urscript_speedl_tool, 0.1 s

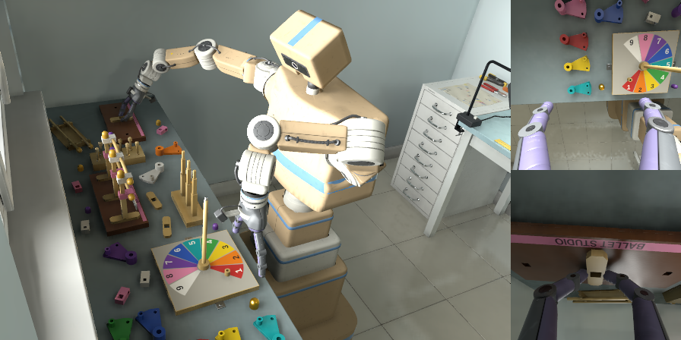R -470 1012 1725, -52 83 -22, 42 2 -91, 22, tips 0 -20 146, 0 19 146. L 54 791 783, 0 100 0, -42 0 91, 126, tips 0 75 146, 0 -74 147. Base. Camera 1051, 5 58 81, 100 -9 0

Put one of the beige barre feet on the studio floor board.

speedl(in_tool([0.004, 0.005, 0.001, 0.00, 0.00, 0.00]), a=5) # right
rq_move(241) # right
set_thumb([0.000, 0.013, 0.001]) # right
set_index([0.000, 0.000, 0.000]) # right
speedl(in_tool([0.000, 0.000, 0.000, 0.00, 0.00, 0.00]), a=5) # left
rq_move(0) # left
set_thumb([0.000, 0.000, 0.000]) # left
set_index([0.000, 0.000, 0.000]) # left
set_base([0.000, 0.000, 0.00])
